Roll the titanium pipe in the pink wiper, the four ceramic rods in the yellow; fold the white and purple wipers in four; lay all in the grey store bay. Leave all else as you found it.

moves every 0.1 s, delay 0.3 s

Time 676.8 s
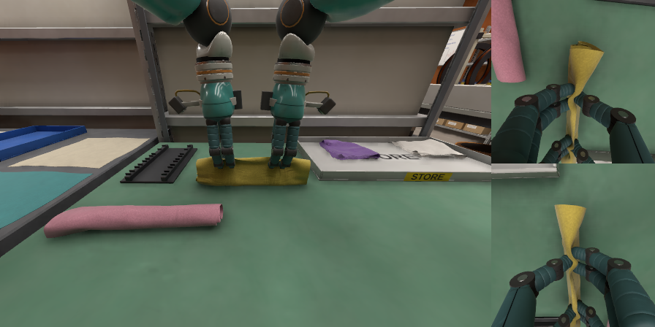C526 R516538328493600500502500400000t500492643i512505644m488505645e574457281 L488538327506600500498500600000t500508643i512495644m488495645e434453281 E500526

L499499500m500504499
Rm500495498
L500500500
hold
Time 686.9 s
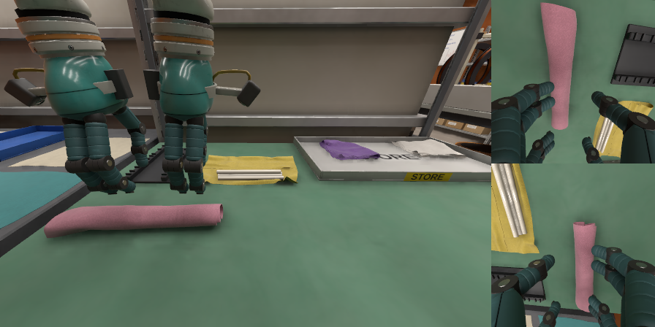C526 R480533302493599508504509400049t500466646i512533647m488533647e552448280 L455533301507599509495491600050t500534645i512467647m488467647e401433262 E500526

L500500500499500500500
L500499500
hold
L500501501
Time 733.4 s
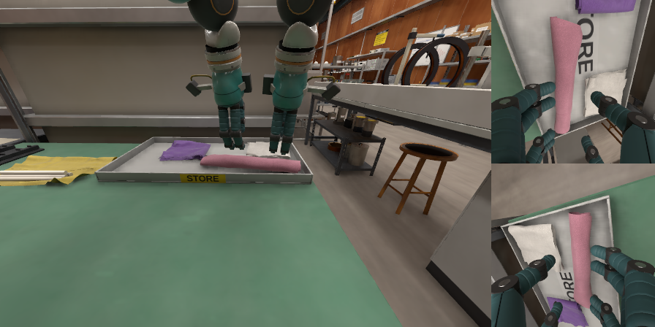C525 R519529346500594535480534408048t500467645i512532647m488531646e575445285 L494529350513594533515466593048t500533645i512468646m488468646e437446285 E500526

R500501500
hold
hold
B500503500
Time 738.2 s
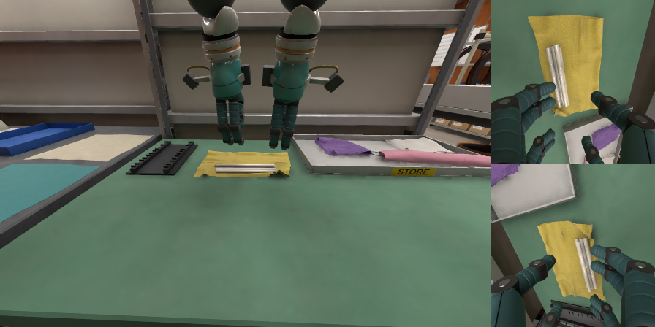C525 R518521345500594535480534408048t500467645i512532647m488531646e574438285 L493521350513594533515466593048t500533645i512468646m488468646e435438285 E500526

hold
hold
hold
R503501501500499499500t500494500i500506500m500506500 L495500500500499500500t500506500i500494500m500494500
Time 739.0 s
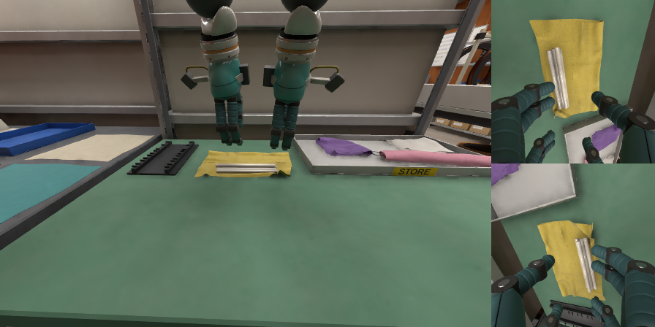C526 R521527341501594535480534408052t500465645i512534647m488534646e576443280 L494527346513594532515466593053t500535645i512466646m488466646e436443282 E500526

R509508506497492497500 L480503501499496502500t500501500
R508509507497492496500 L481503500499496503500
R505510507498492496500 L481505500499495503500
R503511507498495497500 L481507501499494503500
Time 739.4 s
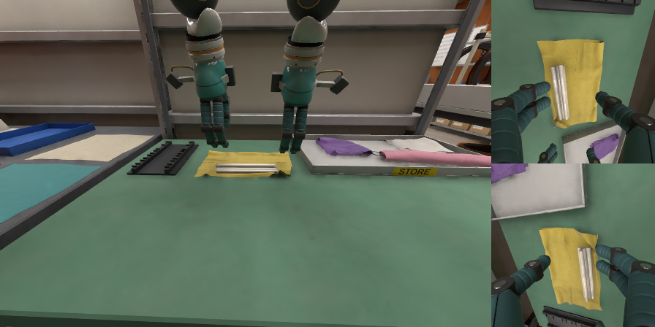C526 R526530344502595531492531405061t500460645i512538647m488539646e578447281 L485528346508595532511468594061t500540645i512461646m488461646e432442281 E500526

R501512507 L483510501499494504500
R500513506498500500500 L490513503498495504500
R500513506 L496517505497496502500
R500514504499500500500 L499519506497497501500
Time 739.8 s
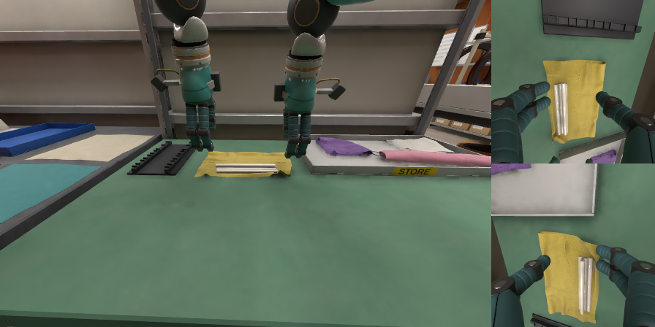C526 R527534347504596528501528404061t500460645i512538647m488539646e576450282 L477530346501595531506469595062t500540645i512461646m488461646e430442281 E500526

R500513503499500500500 L500519507
R500513502 L500518506499500500500
R500513501e495505501 L500519503
R500511500e496503501 L500515501
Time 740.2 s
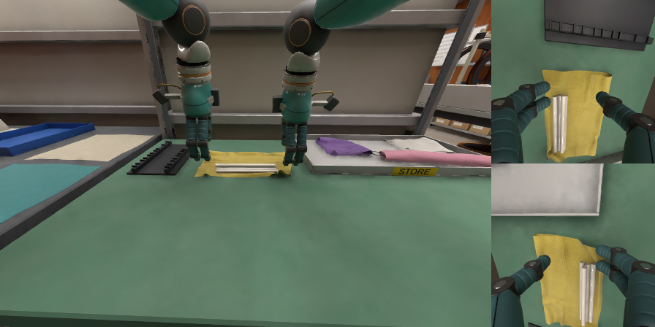C526 R527540349503596526501526403061t500460645i512538647m488539646e574456283 L475537348497596527501473596062t500540645i512461646m488461646e433448283 E500526

R500507500 L500511500
hold
hold
hold
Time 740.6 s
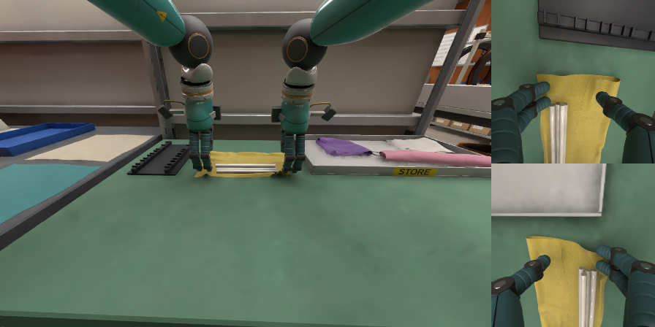C526 R527545349503597526501526403061t500460645i512538647m488539646e572459284 L475544350497596526501474597062t500540645i512461646m488461646e435454284 E500526

hold
R500501500 L500501500
hold
R500501501 L500502501
R500501501
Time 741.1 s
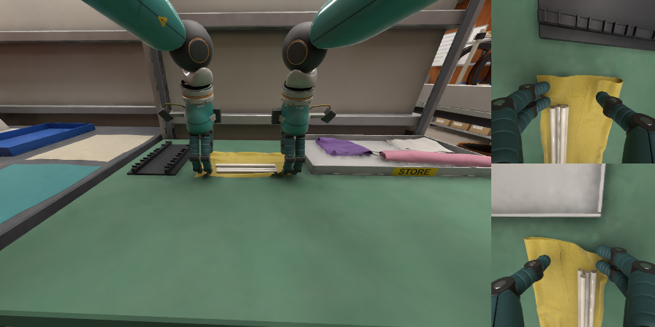C526 R527545349503597526501526403061t500460645i512538647m488539646e572459284 L475545349497596526502474596062t500540645i512461646m488461646e435454284 E500526

R500502500 L500502500
L500502500
R500502500 L500502500
Rm500500501 L500501501
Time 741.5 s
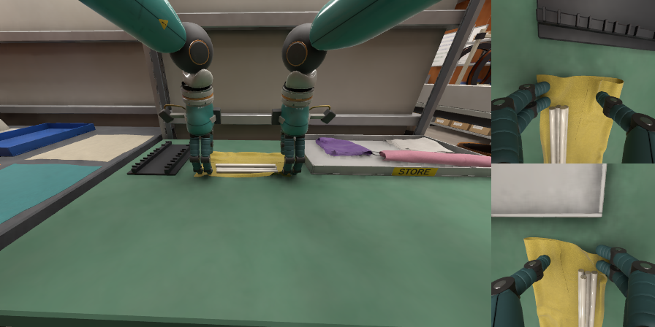C526 R527546349503597526501526403061t500460645i512538647m488539646e572460284 L475546350497596526501474597062t500540645i512461646m488461646e435455284 E500526

hold
hold
Rm500501501 L500501500
R500501499 L500501499
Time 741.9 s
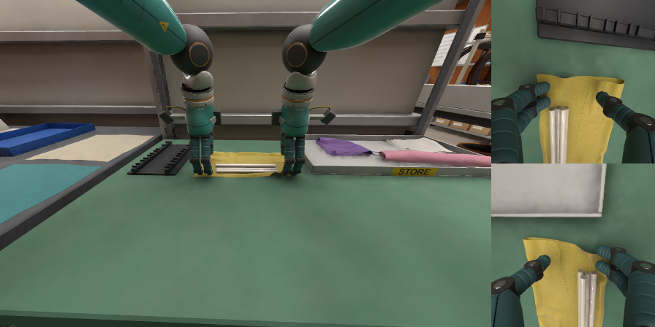C526 R527546349503597526501526403061t500460645i512538647m488538646e572460284 L475547350497596526501474597062t500540645i512461646m488461646e435455284 E500526

R500501497m500502501 L500502497m500499501
R500502495 L500502495499500500500
R500502493499500500500 L500502493
R500502492m500505501 L499503492m500496501
R501502492 L499503492499500501500
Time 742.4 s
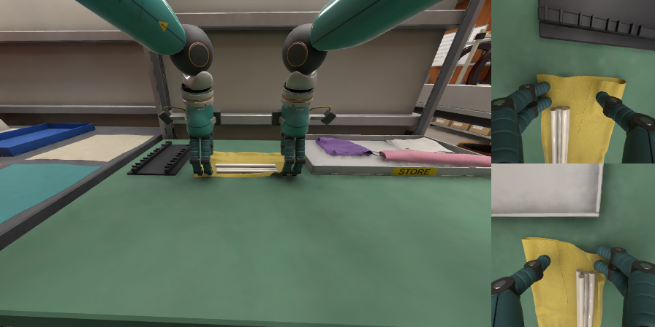C526 R527546348503597526501526403060t500460645i512538647m488537647e572460284 L475547349497597526502474597061t500540645i512462646m488463646e435455284 E500526

R501503490499500499500m500506500 L500504490498500501500i500499501m500494501
R500503488m500507500 L500504488m500493501
R500503486498500500500 L499504486499499500500i500498501m500492501
R500504484498501500500i500501500m500508501 L499505484498500500500m500491501
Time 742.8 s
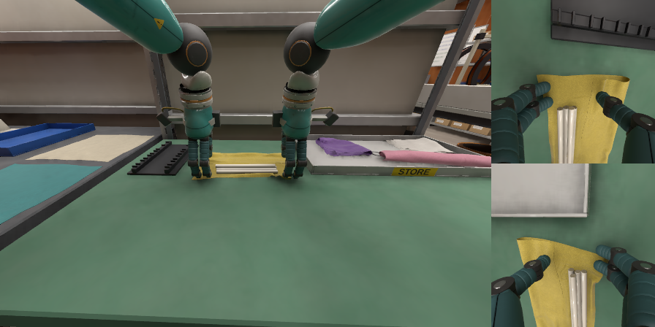C526 R527546345503597524501524403060t500460645i512538647m488536647e574459284 L475547346497597524502476597059t500540645i512462646m488465646e434454284 E500526

R501504484498501499500m500508501 L499505483498500501500i500496501m500490501
R501504483498500499500 L499505483498500501500
R501504483498500500500m500509501 L499505483497500501500i500495500m500489500
R501504483497500500500i500502500 L499505483497500501500m500489501
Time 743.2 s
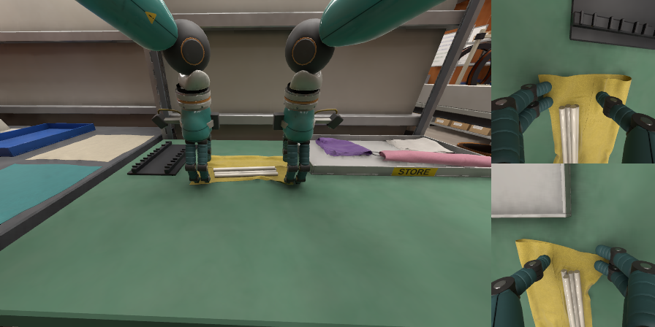C526 R527547339503598522500522402060t500460645i512538647m488537646e576457283 L475547340497598522501478598059t500540645i512463647m488465646e432452284 E500526

R500504482497500499500m500510501 L499505482498500500500i500495500
R500504480497500499500 L498505480498500500500m500490501
R501504479m500510501 L498505479497500501500
R501504479498500500500i500501500m500510501 L499505478497500501500
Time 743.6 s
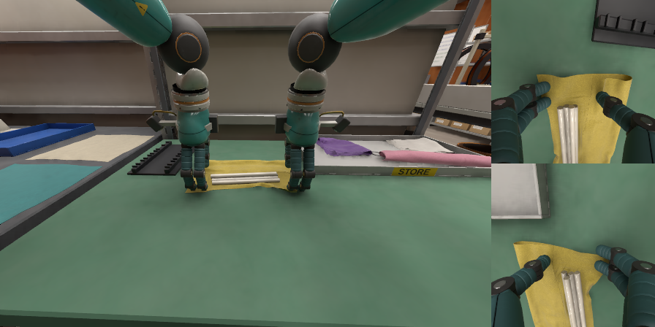C526 R527547332503598518500518402060t500460645i512539647m488537646e578456282 L475547333497598518501482598061t500540645i512461647m488462646e431450283 E500526

R501504477497500500500i500499500 L499504477497500501500
R501504476496500499500m500510501 L499504476497500501500
R501504477497500499500i500499500 L499504477497500501500
R500504478497500500500 L499504479498500500500i500500501m500493501
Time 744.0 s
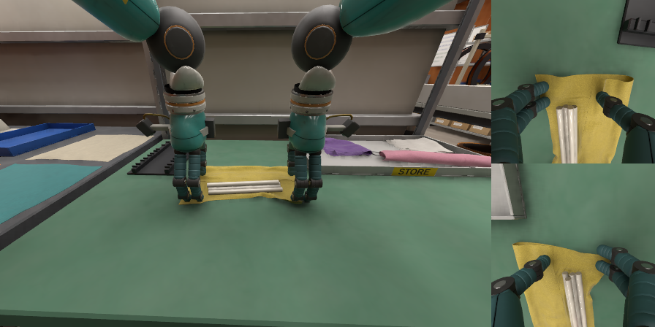C526 R527547323503599514500514401062t500460645i512540647m488539646e581454281 L475548324497599513501487599063t500540645i512459647m488460646e428447282 E500526

R500504480497500500500m500507501 L499504481498500500500i500501500
R501503482497500499500m500505501 L499504482498500501500i500502500m500494501
R501503483498500499500 L499503483498500501500i500502500m500495501
R501503483498500500500m500503501 L499503483498500501500m500496501
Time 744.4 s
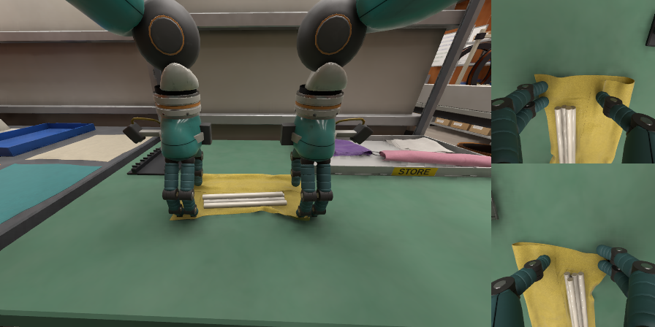C526 R527547314503600509500509400063t500460645i512539647m488542646e583453280 L475548314497600509501491600064t500540645i512459647m488458646e427445281 E500526

R500503483498500500500m500502501 L499503484498500501500
R500503483497500499500m500501501 L499503484497500500500t500497500i500502499m500501500
R501502485m500500501 L499503485t500493499i500504499m500505499
R501502487498500500500 L499502487498500500500t500492499i500505499m500506499
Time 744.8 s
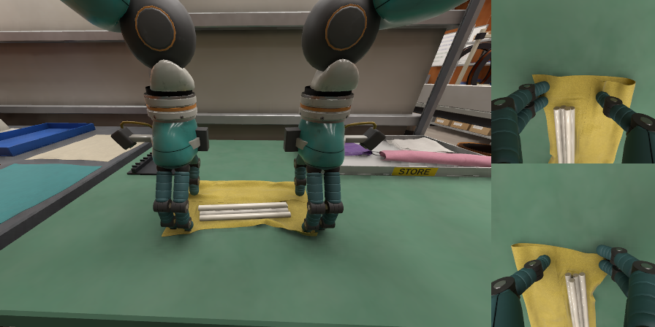C526 R527548307503600506500506400064t500460645i512539647m488543647e585452280 L475548307497600506501494600064t500540645i512461647m488458647e426443280 E500526

R501502489m500499500 L499502489i500504500m500504500
R501502490499500500500 L500502491499500501500i500504500m500503500
R500502491499500499500 L500502492499500501500
R500502492498500500500 L500502492
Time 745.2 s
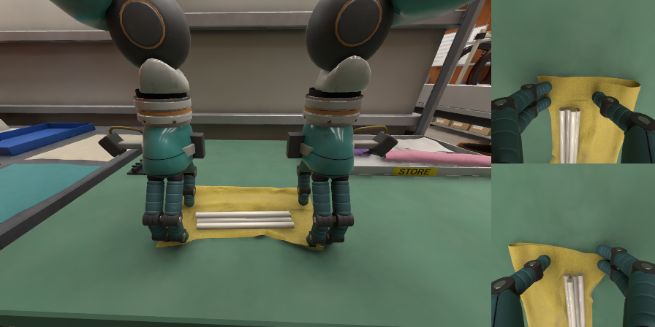C526 R527548301503600502500502400063t500460645i512539647m488541648e586452279 L475549301497600502501498600053t500533645i512465646m488463646e425442280 E500526

R500502495m500501500 L499502495499500500500t500499501m500500501
Rm500500499
L500502500
Li500501500
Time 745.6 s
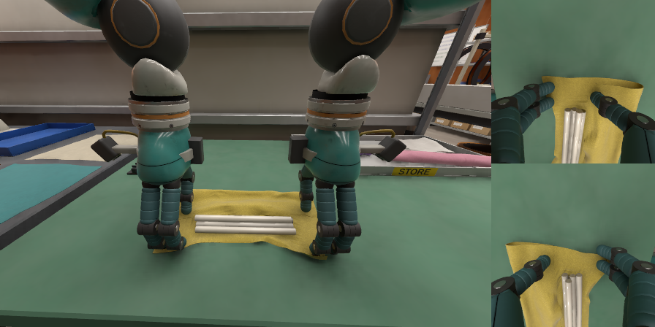C526 R527548297503600500500500400062t500460645i512539647m488540647e587452279 L475549298496600501501499600048t500532644i512467646m488467645e425442279 E500526

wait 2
R500501500m500500501 L500503500499500500500m500499501
R500503500499500499500 L500503500498499500500
L500503500498499500500
R500504500
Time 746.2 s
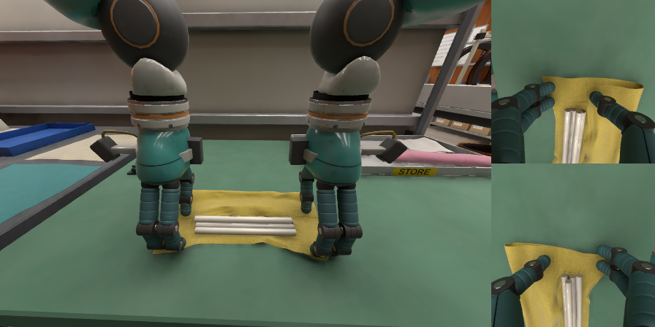C526 R527548297503600500500500400062t500460645i512539647m488540646e587452279 L475549298496600500501500600046t500531645i512468646m488467646e424442280 E500526

L500503499499500500500
R501503500
R501502501
hold
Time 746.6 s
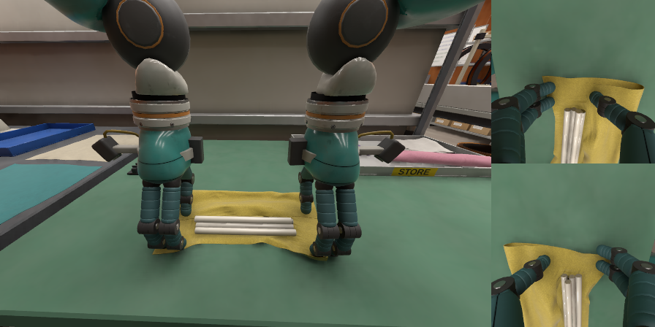C526 R527549297504600499500499400062t500460645i512539647m488539646e586453279 L475549298496600498500502600047t500531645i512468646m488467647e424443280 E500526

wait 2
Rt500490500i500508500m500510500 L500503500t500503501i500497501m500496501
Rt500479500i500517500m500521500 Lt500518504i500482504m500482503
Rt500469498i500524500m500533498 Lt500534502i500471502m500467501
R500502500500500500500t500469497i500526500m500536496 L499503500t500537500i500468499m500464499
Rt500483499m500533493 L499504501t500535495i500475497m500474497
Rt500489498m500514497 Lt500525493
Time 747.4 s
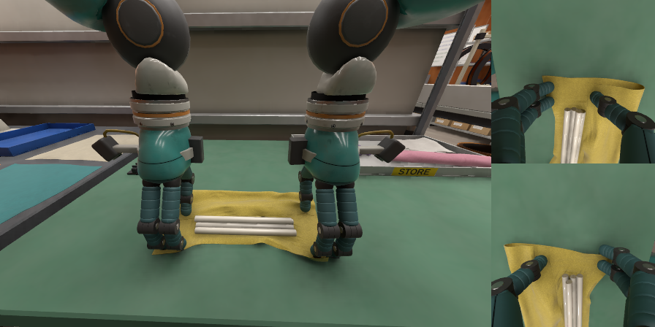C526 R527549297504600499500499400076t500452646i512546647m488545647e586453279 L475549298497600498500502600052t500533646i512464648m488465648e424443280 E500526

R500501502m500496502 L500503501t500517493m500496499
Rt500499500m500488505 L500502500t500509496
R500502500t500502501 Lt500499501
Rt500504502 L500501500t500493504
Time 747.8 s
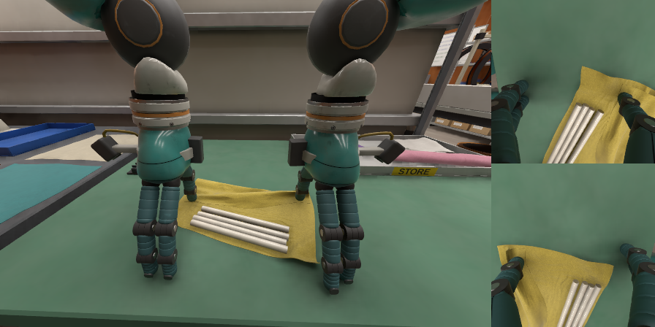C526 R527549297504600499500499400126t500423644i512571647m488585642e586453280 L475549298496600498500502600126t500574645i512430647m488429647e424443280 E500526

R500503499t500505502 Lt500492504
Rt500505502m500497501 L500503500t500493503
R501503500t500506502 Lt500493503
Rt500506502
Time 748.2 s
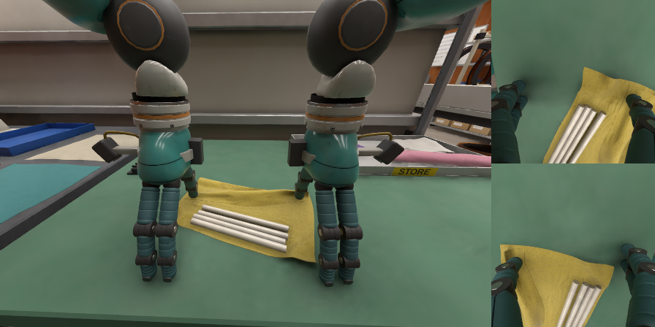C526 R527549297504600500500500400126t500422644i512572647m488574646e586453279 L475549298496600498500502600126t500580643i512429647m488428647e424443280 E500526

Rt500506502m500497500 Lt500493503
Rt500506502 Lt500492503
Rt500506503m500496501 L500503499
Rt500507503i500499500m500497501 Lt500492503
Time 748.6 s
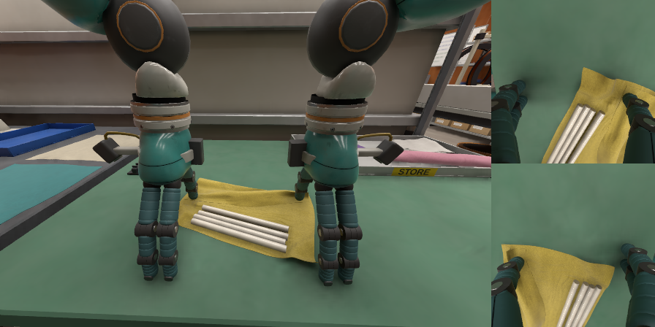C526 R527549298504600500500500400126t500424644i512572647m488574646e586453280 L475549298497600499500501600126t500577644i512429647m488428647e424443280 E500526

R501502500 Lt500492502
L499503500t500492502
Rt500507502 Lt500492502
hold
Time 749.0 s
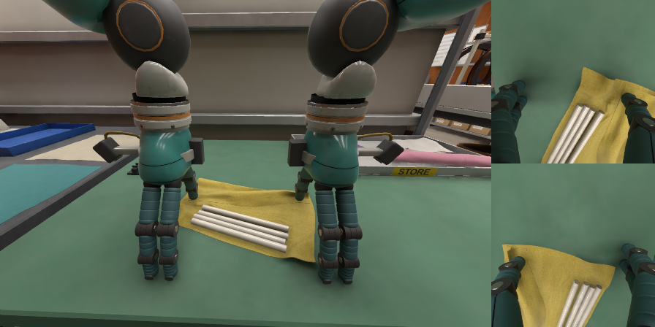C526 R527549298504600501500501400126t500425645i512572647m488572646e586453279 L475549298497600500500500600126t500575645i512429647m488428647e424443280 E500526

R500502499 L500502498
Lt500494502
R500502500m500499501 L499503499
Rt500504501 Lt500495502
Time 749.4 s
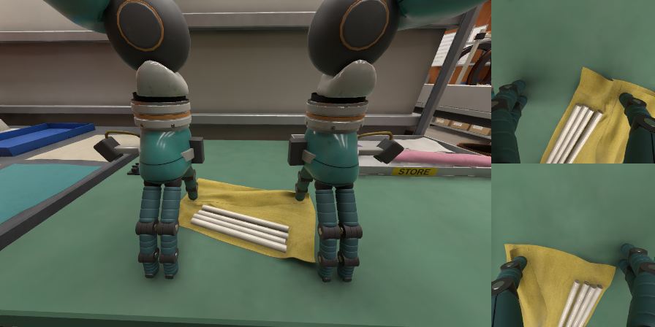C526 R527549298504600501500501400126t500428646i512572647m488571646e586453279 L475549299497600500500500600126t500572645i512429647m488428647e424443280 E500526

Rt500503501 Lt500496502
Rt500502501 L499503499
Lt500497502
R501503500t500502501m500501500
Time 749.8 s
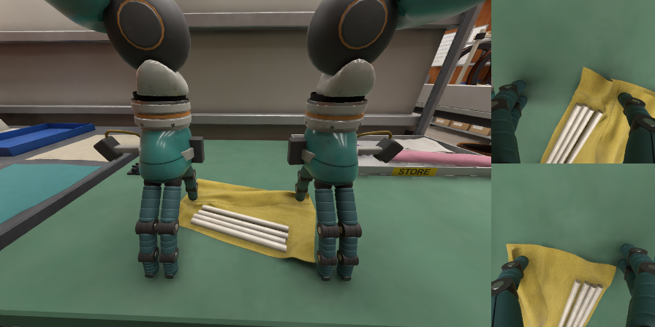C526 R527549298504600501500501400125t500429646i512572647m488571647e586453279 L475549299497600499500501600126t500571646i512429647m488428647e424443280 E500526

Rt500501501 Lt500498501
L499503500
Lt500499501
Rt500500499 Lt500499500
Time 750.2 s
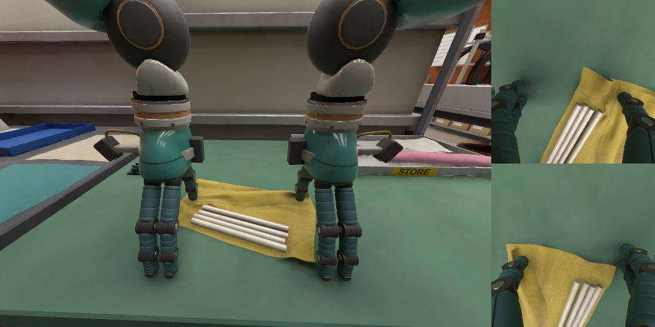C526 R527549298504600500500500400125t500429646i512572647m488571647e586453280 L475549299497600500500500600126t500571647i512429647m488428647e424443280 E500526

R500502501 Lt500499500
Rt500499500m500500499 L500503500t500500499
Rt500499500
Lt500501500
